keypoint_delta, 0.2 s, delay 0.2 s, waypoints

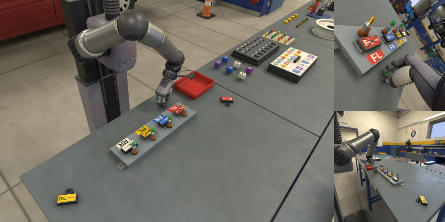R 18 662 768, 0 100 0, -54 0 -84, 5, tips 12 29 104, 20 46 105, 6 47 105, -8 36 48. Base. Camera 1524, 3 68 74, 100 -4 0

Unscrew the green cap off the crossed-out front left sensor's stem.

R501499500496500496502500505t500503499i500498499m500499499r500501500 B500500500
